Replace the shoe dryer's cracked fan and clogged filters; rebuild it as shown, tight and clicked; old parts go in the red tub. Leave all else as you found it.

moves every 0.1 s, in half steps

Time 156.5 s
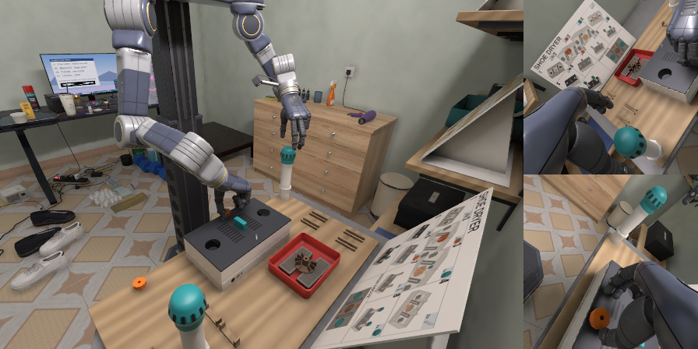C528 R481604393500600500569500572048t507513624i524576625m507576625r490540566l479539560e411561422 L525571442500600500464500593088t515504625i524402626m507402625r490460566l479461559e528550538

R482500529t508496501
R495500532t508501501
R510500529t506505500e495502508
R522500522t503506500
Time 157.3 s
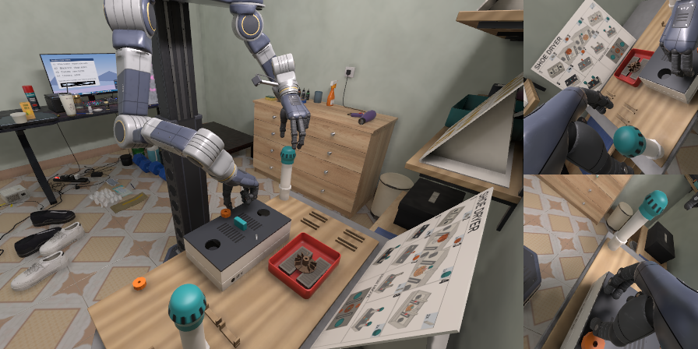C528 R487604398499600500569500572039t521523624i524576625m507576625r490540566l479539560e412561422 L525570442500600500464500593088t515504625i524402626m507402625r490460566l479461559e528550538

R497502464t490500499
R482502469t491495500
R472500478t494490501
R465500491t498488502
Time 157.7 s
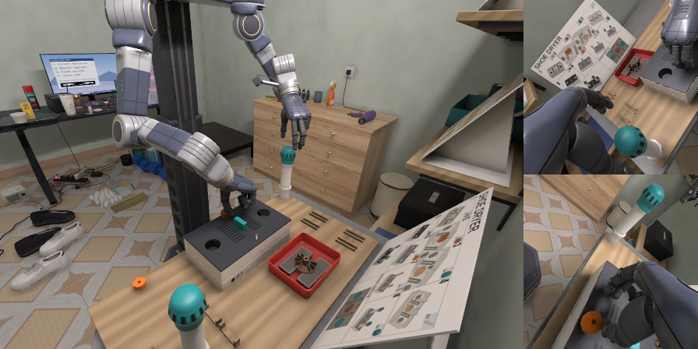C528 R485604392500600500569500572037t508524623i524576625m507576625r490540566l479539560e412560419 L525571442500600500464500593088t515504625i524402626m507402625r490460566l479461559e528550538

R464500501t502488501
R466500495t506490501
R471500488t509495501
R483498489t505500500
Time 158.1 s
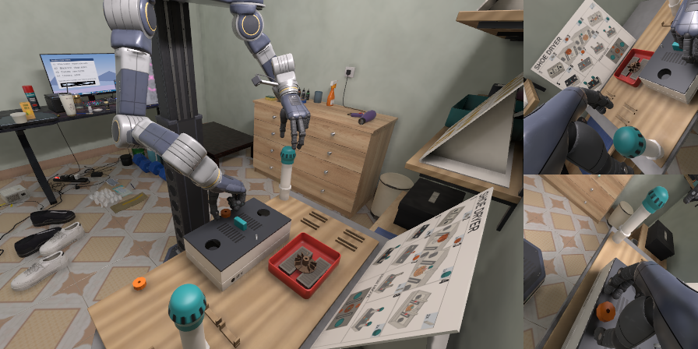C528 R478604390500600500569500572049t514513624i524576625m507576625r490540566l479539560e410561422 L524570442500600500464500593088t515504625i524402626m507402625r490460566l479461559e528550538

Rt502504500
hold
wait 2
Rt500501500
R498500502
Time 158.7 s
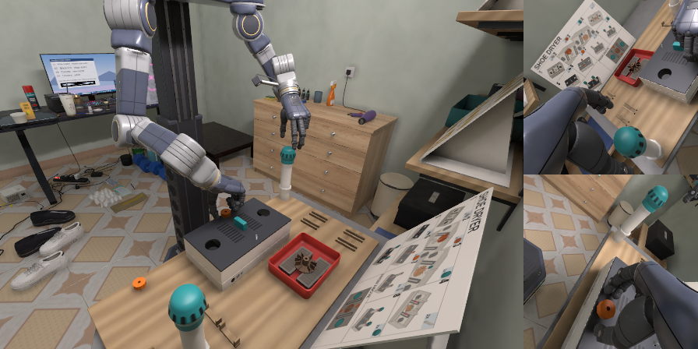C528 R478604390500600500569500572045t515517624i524576625m507576625r490540566l479539560e410561422 L525570442500600500464500593088t515504625i524402626m507402625r490460566l479461559e528550538

hold
R498500500
hold
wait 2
R507500515
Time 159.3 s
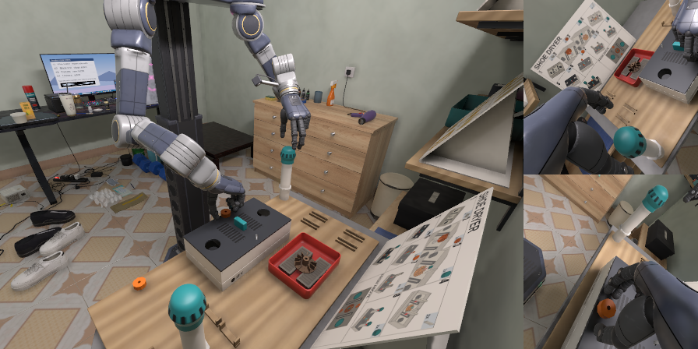C528 R478604390500600500569500572044t515517624i524576625m507576625r490540566l479539560e410561422 L525570442500600500464500593088t515504625i524402626m507402625r490460566l479461559e528550538

R512500527
R508498529
R500498526
R502498528t501504500
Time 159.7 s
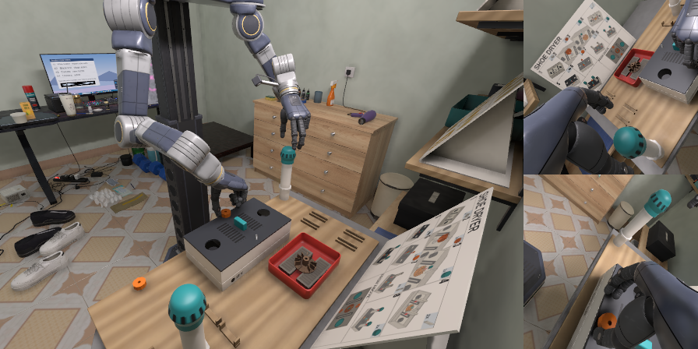C528 R479604395499600500569501572049t514512625i524576625m507576625r490540566l479539560e410562425 L525570442500600500464500593088t515504625i524402626m507402625r490460566l479461559e528550538

R510500529t502506500
R522500526t501508499
R531498516t500509499
R534498499t497510499
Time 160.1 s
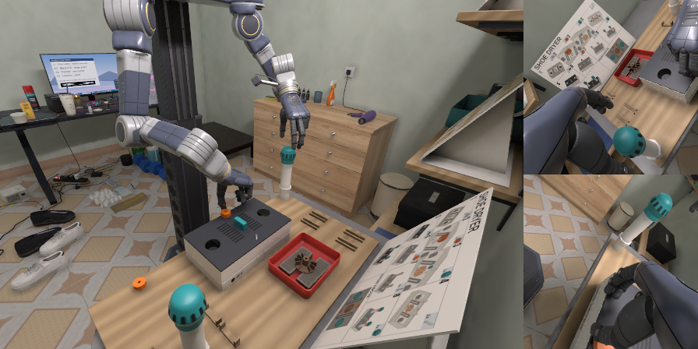C528 R484604400499600500569500572043t520518624i524576625m507576625r490540566l479539560e411562426 L524570442500600500464500593088t515504625i524402626m507402625r490460566l479461559e528550538

R529500482t494507499
R514500469t493502500
R499500466t494498500
R484500473t496495501
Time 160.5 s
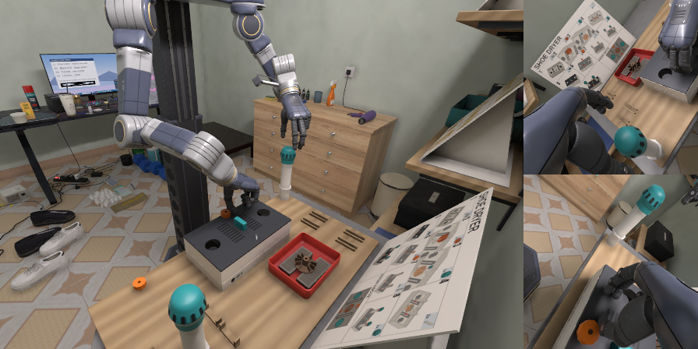C528 R487604394499600500569501572035t513527623i524576625m507576625r490540566l479539560e413560420 L525571442500600500464500593088t515504625i524402626m507402625r490460566l479461559e528550538

R473500480t498492501
R467500491t501489502
R466500503t504489502
R471500516t507491501
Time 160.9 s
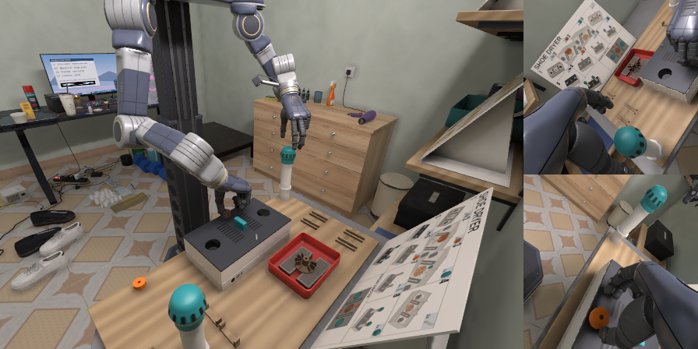C528 R482604392500600499569500572045t507517624i524576625m507576625r490540566l479539560e411561422 L525571442500600500464500593088t515504625i524402626m507402625r490460566l479461559e528550538

R480500527t509496501
R495500532t509500500
R508500531t506503500
R520500526t503505500
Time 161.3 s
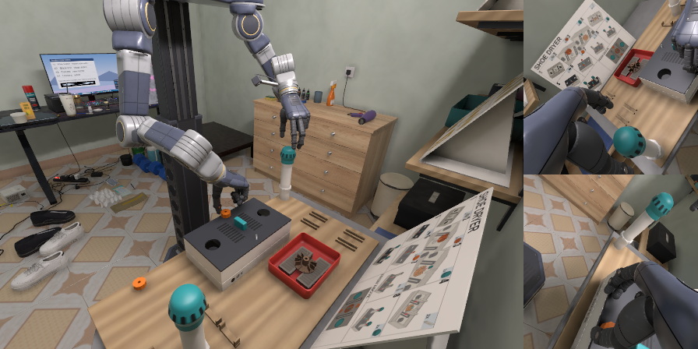C528 R481605398500600500569500572049t519512625i524576625m507576625r490540566l479539560e410562427 L524570442500600500464500593088t515504625i524402626m507402625r490460566l479461559e528550538

R527498514t500505500
R528498500t498506500
R527498486t495506500
R518500471t492504500e505488460
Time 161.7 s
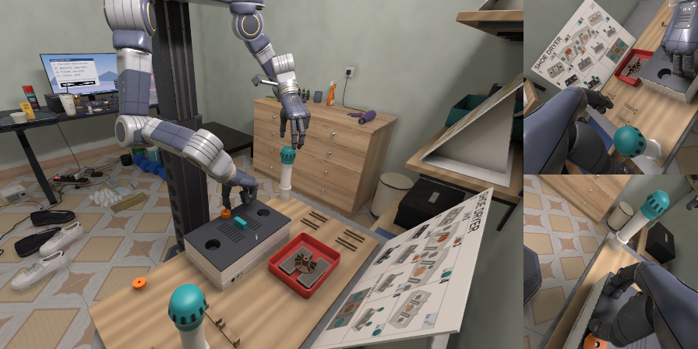C528 R487604398499600500569500572040t523521624i524576625m507576625r490540566l479539560e412561424 L525570442500600500464500593088t515504625i524402626m507402625r490460566l479461559e528550538

R503500464t490500500e501488464
R487502465t490496500
R474502472t493491500
R465502485t497489500
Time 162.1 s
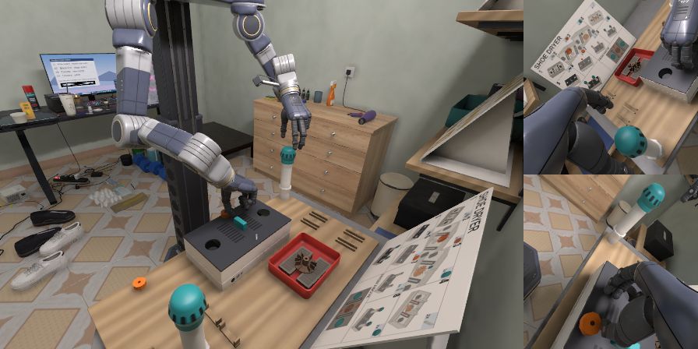C528 R486604393500600500569500572036t510525623i524576625m507576625r490540566l479539560e412560419 L525571442500600500464500593088t515504625i524402626m507402625r490460566l479461559e528550538

R464500501t501488501
R469500516t504490501
R478500524t507495501
R492500529t508499501
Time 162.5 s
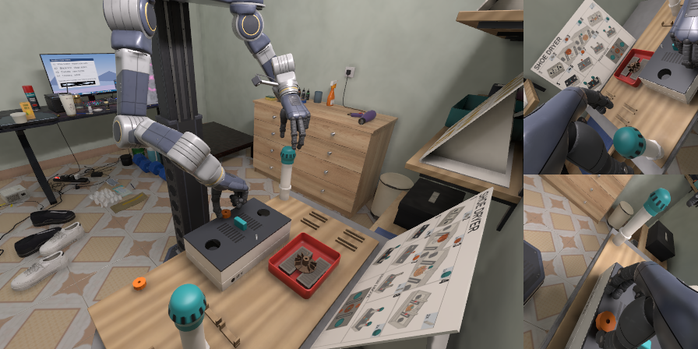C528 R480605395500600500569500572052t511510624i524576625m507576625r490540566l479539560e410562424 L524570442500600500464500593088t515504625i524402626m507402625r490460566l479461559e528550538

R500500530t508503501
R492500523t505506500
R483498513t503509500
R481498490t499505500
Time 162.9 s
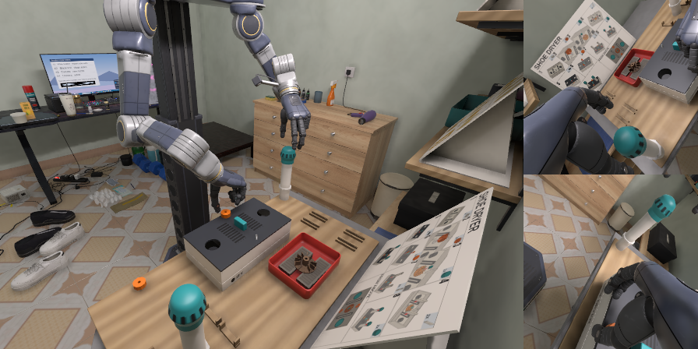C528 R478605398500600500569500572046t517516625i524576625m507576625r490540566l479539560e409563429 L525571442500600500464500593088t515504625i524402626m507402625r490460566l479461559e528550538

R486498471
R497498460t498501500
R505498460
R506498476
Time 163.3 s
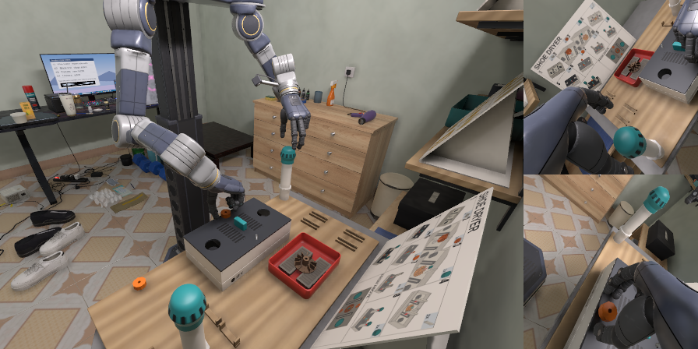C528 R478604390499600500569500572044t515517625i524576625m507576625r490540566l479539560e409561423 L525571442500600500464500593088t515504625i524402626m507402625r490460566l479461559e528550538

R500498494
hold
R498498502
R498498502500492498500t500504500i500496500m500496500
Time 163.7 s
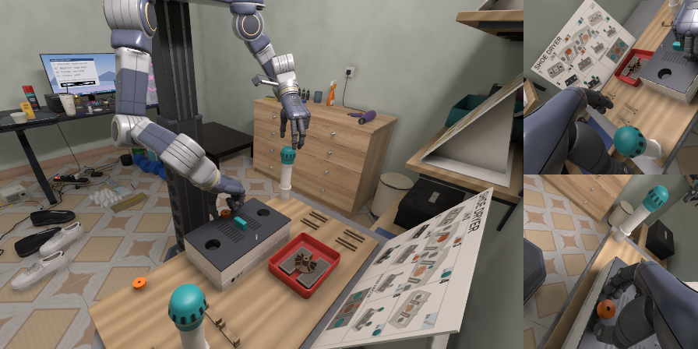C528 R478604390500600500569500573044t515517625i524576625m507576625r490540566l479539560e410561422 L525570442500600500464500593088t515504625i524402626m507402625r490460566l479461559e528550538

R500502502500450498500t500505500i500495500
R500504502500410500500t500505500m500496500
R500500498500406500500t499505500i500496500m500496500
R500498500500424500500t499504500i500496500m500496500
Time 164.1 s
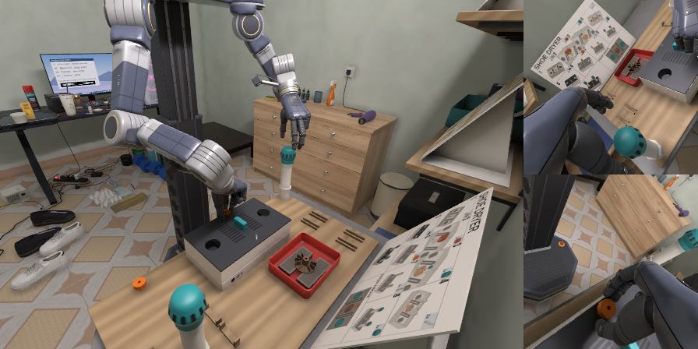C528 R478605390500600500517500599032t515524625i524570625m506570625r490540566l479539560e415555408 L525571442500600500464500593088t515504625i524402626m507402625r490460566l479461559e528550538

R498498502500458500500t500505500i500496500m500496500
R498498504t500505500i500496500m500496500
Rt500505500i500496500m500496500
R498498502500504500500t500500499i500496500m500496500
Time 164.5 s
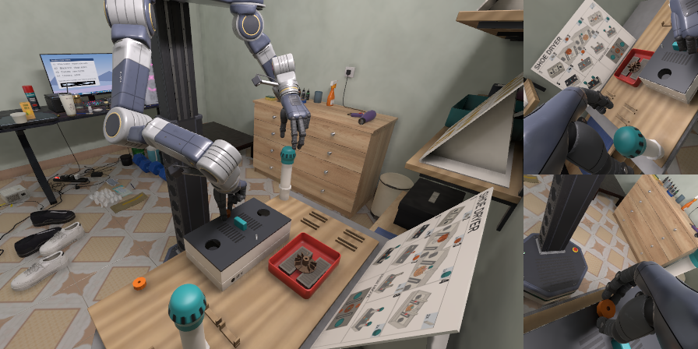C528 R478605390500600500506500600024t515527625i524565625m506565625r490540566l479539560e418552404 L525570442500600500464500593088t515504625i524402626m507402625r490460566l479461559e528550538

R498500502500506500500t500500499i500496500m500496500
R500500502500508500500i500498500m500501500
R500498502500518500500t501507499m500499500
R498498500500534500500t501512498i499498499m500498499r500500497l500500498e478512518
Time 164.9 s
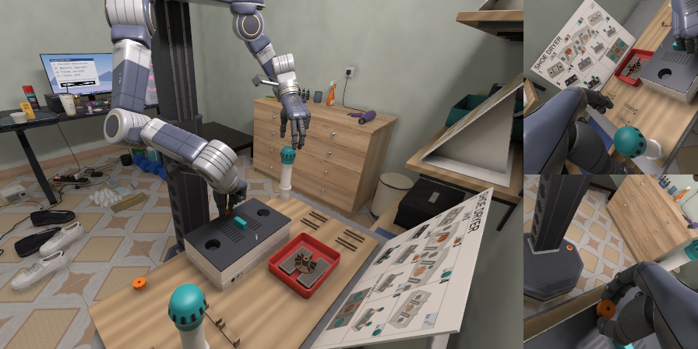C528 R478605390500600500517500599022t514527624i524563626m507565625r490540566l479539560e417553406 L525571442500600500464500593088t515504625i524402626m507402625r490460566l479461559e528550538

R498500502500566498500t501509498i499499499
R498500504500594500500t502506499r500500497l501500497
R500500504500606500500t502506499i499498499r500500497
R500500504498610500500t502507499i500497500r500500497l501500498
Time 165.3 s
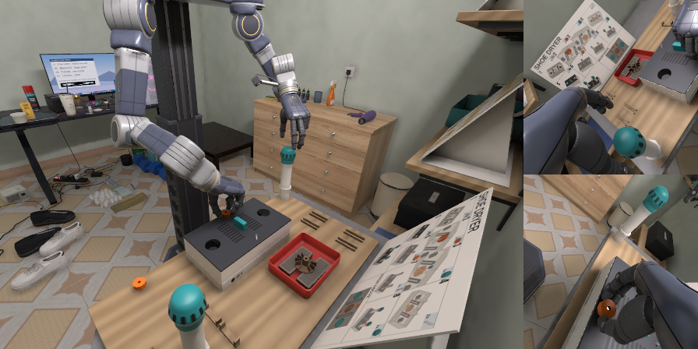C528 R478605390500600500569500572021t514528624i523563625m507565625r490540562l479539556e409561422 L524570442500600500464500593088t515504625i524402626m507402625r490460566l479461559e528550538

R500500502498610500500t502508499m499496499r500500497l500500498
R500500502500602500500t502509498i500497499r500500497l500500498
R500498500500564500500i499497499l500501498
Rt503509498i499496499m500494498r500501498l500501498
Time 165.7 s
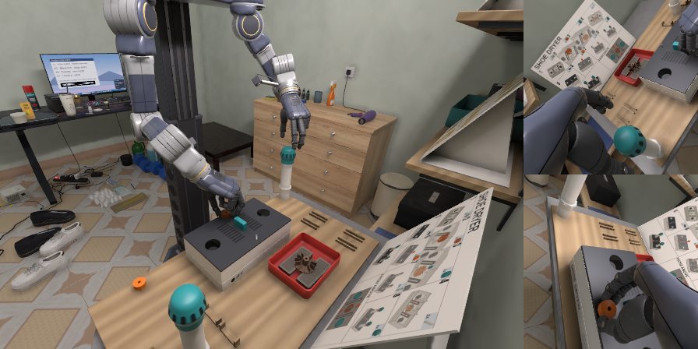C528 R478605390500600500599500511020t514529624i524562625m506565625r491540559l479540553e410565446 L525570442500600500464500593088t515504625i524402626m507402625r490460566l479461559e528550538

Rl500501498
hold
R498500500498502500500t502511497i499496499m500493498r499501499l500501499
R498500500498512500500t503517495i499493498m499491496
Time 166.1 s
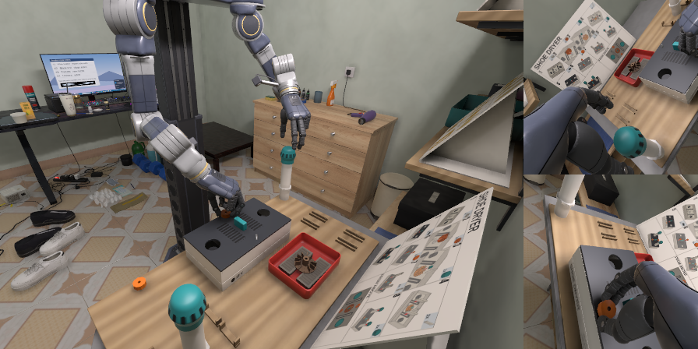C528 R478605390501600500599499510020t514529624i524562625m507565625r490541557l479541552e410565447 L525571442500600500464500593088t515504625i524402626m507402625r490460566l479461559e528550538

R498500500500528502500t503518495r499501499l500501499
R498500500500556502500m499490496r500501499
R498500500500582500500
R498500500498592500500e519482592
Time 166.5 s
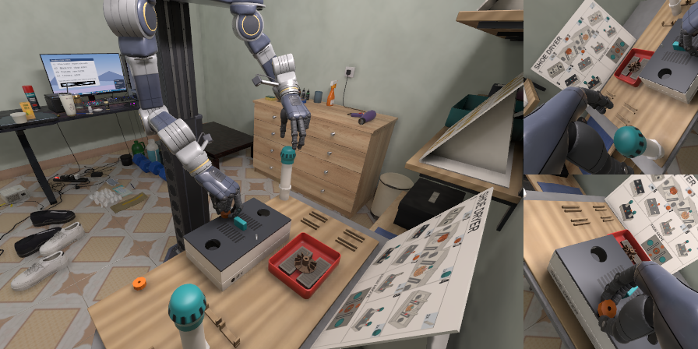C528 R478605390500600500593500463019t512530624i524561625m506565625r490542556l478542551e412564459 L525570442500600500464500593088t515504625i524402626m507402625r490460566l479461559e528550538

R498500500498594502500
R496502498500598502500t508517495m499490496r500501499e527478568
R496502496500592500500
R494500496500558500500t514516496m499487495
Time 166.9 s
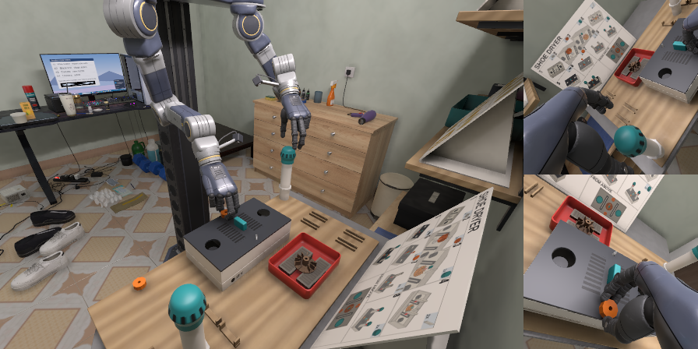C528 R479605391500600500551500414018t508531624i525560625m506566626r490543556l478542551e418559474 L525571442500600500464500593088t515504625i524402626m507402625r490460566l479461559e528550538

hold
Rt514517495m500488495
hold
Rt511513497m500491497
R494500498t504504499i499498499m499497499
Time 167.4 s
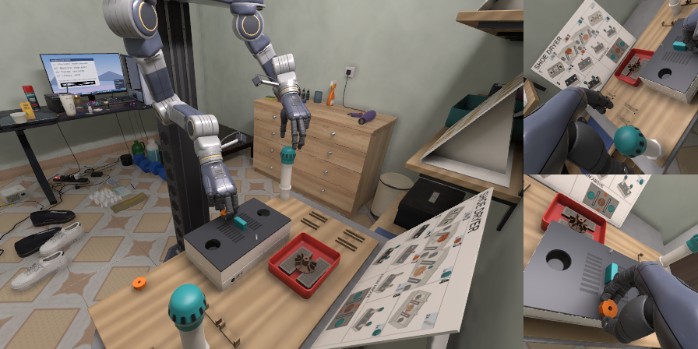C528 R479605390500600500548500412018t509530624i525560625m506565626r490543556l478542551e419558476 L525571442500600500464500593088t515504625i524402626m507402625r490460566l479461559e528550538

Rt500499500i500501500m499501500
R494498498t500498500i500503500m500502500
R492492497t500497500i500504500m500503500
R492464497t500497500i500504500m500504500
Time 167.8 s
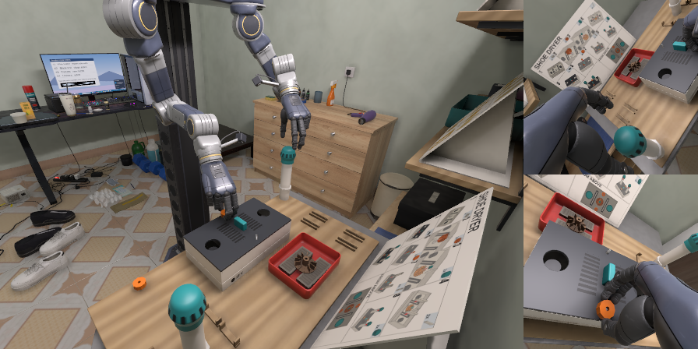C528 R478603390500600500547500412025t508527624i525564625m506568626r490543556l478542551e419558475 L525571442500600500464500593088t515504625i524402626m507402625r490460566l479461559e528550538

R490440495500498500500t503489500i500513500m500511500r500498504l500499504e501506486
R468446475500484500500t505491501i499513501m500507500l500499503e494512471
R444466451500470500500t505494500i499508500r500498507l501498506e486518451
R431482436502462500500t504498500i499502500r500500504l500500503e485520437
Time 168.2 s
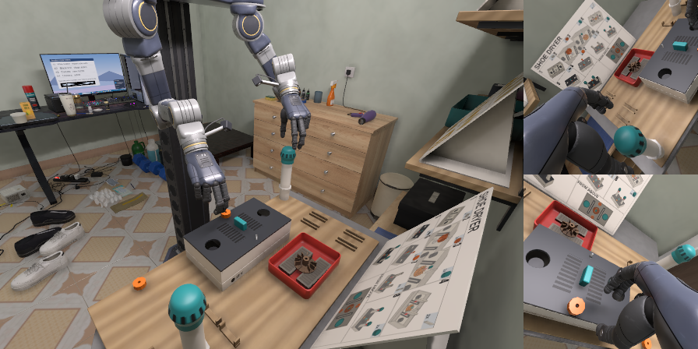C528 R470593383500600500560500420044t513518624i524576625m506576626r490541562l479540556e418561470 L525570442500600500464500593088t515504625i524402626m507402625r490460566l479461559e528550538

R425492430502460500500m501500500r500500504l500500503
R421496428500460500500l500500502
R423496430500460500500r500500502
R425496432500460498500
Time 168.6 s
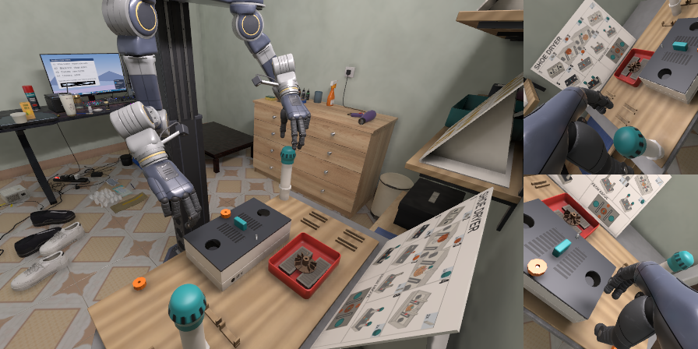C528 R454592367499600500581501442044t515517624i524576625m507576626r490541565l478540558e413564452 L525571442500600500464500593088t515504625i524402626m507402625r490460566l479461559e528550538

R425496432500460498500r500499501l501500501
R423498432500460500500r500499501
R425502432500460500500l500499501
R438522443498468498500e452480426
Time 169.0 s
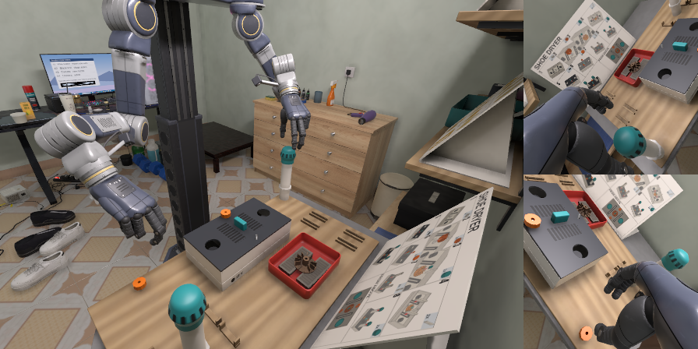C528 R440593353499600500594501465044t515517624i524576625m507576626r490540566l479539559e403563431 L525570442500600500464500593088t515504625i524402626m507402625r490460566l479461559e528550538

R453548458498476500500
R473576480500486500500
R494590496
R502588504
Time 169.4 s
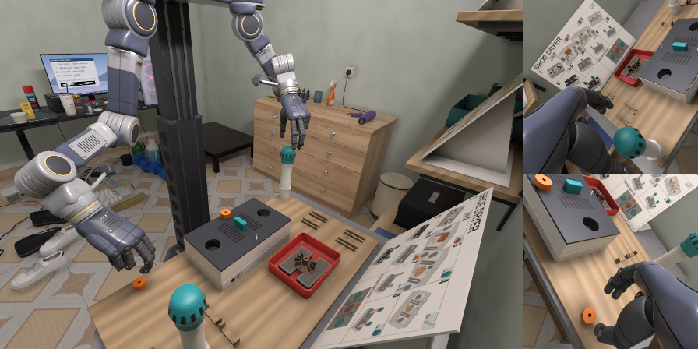C528 R433608347500600500597500477044t515517624i524576625m507576626r490540566l478539560e399561425 L524570442500600500464500593088t515504625i524402626m507402625r490460566l479461559e528550538

R502572504
R500542504
hold
hold
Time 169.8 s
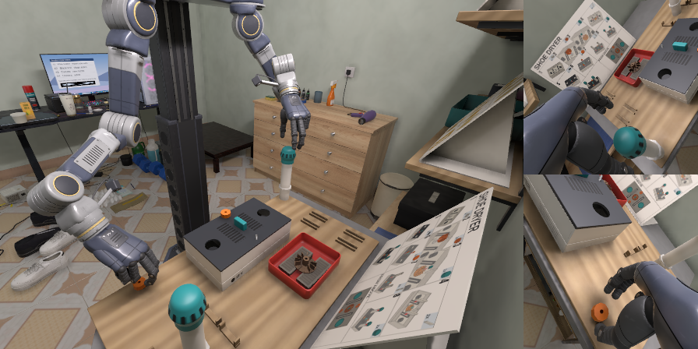C528 R433618348500600500597500476044t515517624i524576625m507576626r490540566l478539560e400561426 L525570442500600500464500593088t515504625i524402626m507402625r490460566l479461559e528550538

hold
hold
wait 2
R502498500
hold
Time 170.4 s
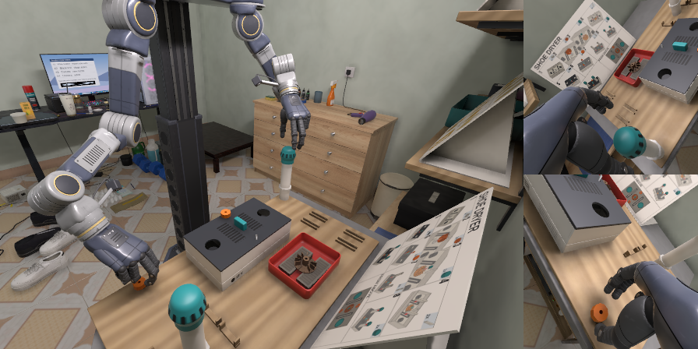C528 R434618347500600500597500476044t515517624i524576625m507576626r490540566l478539560e400561426 L525570442500600500464500593088t515504625i524402626m507402625r490460566l479461559e528550538

hold
hold
R498512502t500505500i500495500m500494499
R496524502
R496526502i500495500m500494500
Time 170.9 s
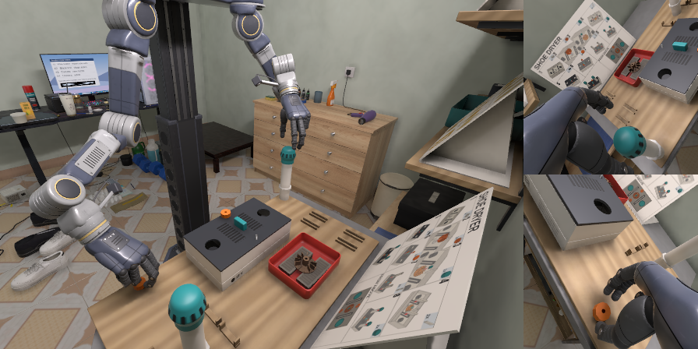C528 R434620347500600500597500476039t515520624i524574625m507573625r490540566l478539560e400561425 L525570442500600500464500593088t515504625i524402626m507402625r490460566l479461559e528550538

R496520502t500504500i500495500m500496500
R498510502500502502500i500495500m500495500
Rt500504500i500495500m500495500
Rt500504500i500495500m500495500
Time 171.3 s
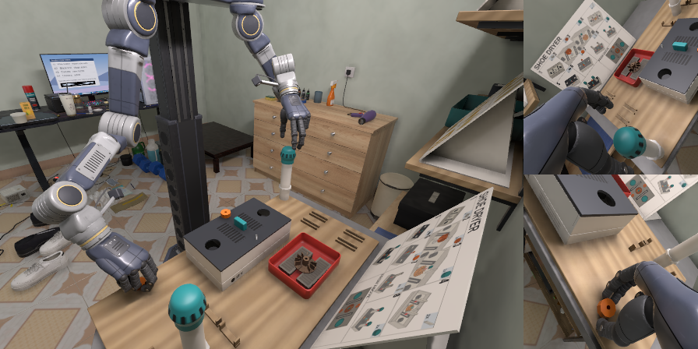C528 R433624347499600500597501475027t515525624i524566625m507566625r490540566l478539560e400561425 L525570442500600500464500593088t515504625i524402626m507402625r490460566l479461559e528550538

Rt500504500i500495500m500495500
Rt500499500i500495500m500499500
Rt500501500i499499500m500499500
Rt501508498i499498499m499497498r500500499l501501499
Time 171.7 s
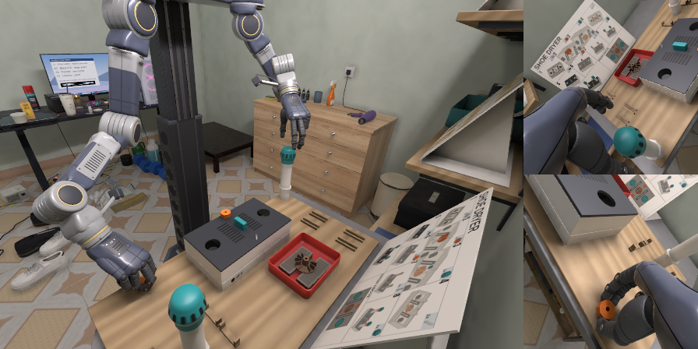C528 R433623347499600500597501475024t515525625i524562626m507563626r490540566l478539560e400561425 L525570442500600500464500593088t515504625i524402626m507402625r490460566l479461559e528550538

Rt502516496i499496498m499494497r500500497l501500497
Rt501513497l501500497
Rt501512497i499494498m500494498r500500497l501500497
R500492502500496500500r500500497l501500497
